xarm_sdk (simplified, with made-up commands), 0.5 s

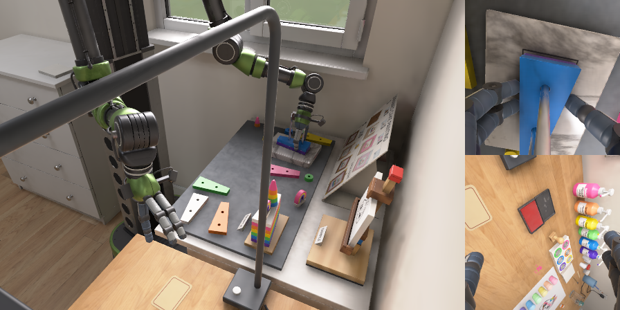R 565 -386 256, 62 -19 -76, 77 -1 64, 126, tips 0 -75 146, 12 74 147, -12 74 147. L 468 374 68, -4 3 -100, 28 -96 -4, 47, tips 0 32 144, 12 -31 146, -12 -31 146. Base. Camera 1005 -658 835, -53 61 -59, 76 65 0
right.set_servo_cartesian([565.0, -385.8, 256.2, 140.0, 7.8, 82.6])
right.set_gripper_position(850)
right.move_thumb(0.0, -74.9, 145.6)
right.move_index(11.5, 73.7, 146.7)
right.move_middle(-11.5, 73.7, 146.7)
left.set_servo_cartesian([468.3, 374.5, 68.2, -177.9, 2.0, 16.1])
left.set_gripper_position(314)
left.move_thumb(0.0, 32.5, 144.3)
left.move_index(11.5, -31.4, 146.1)
left.move_middle(-11.5, -31.0, 146.2)
base.move(0.0, 0.0, 0.0)

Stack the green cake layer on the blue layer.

right.set_servo_cartesian([565.1, -385.8, 256.3, 140.0, 7.8, 82.6])
right.move_index(11.5, 73.6, 146.8)
right.move_middle(-11.5, 73.6, 146.8)
left.set_servo_cartesian([503.6, 385.5, 115.1, -180.6, 0.5, 20.5])
left.set_gripper_position(436)
left.move_thumb(0.0, 41.2, 145.3)
left.move_index(11.5, -40.1, 146.1)
left.move_middle(-11.5, -40.7, 146.2)
base.move(0.1, 0.0, 0.0)
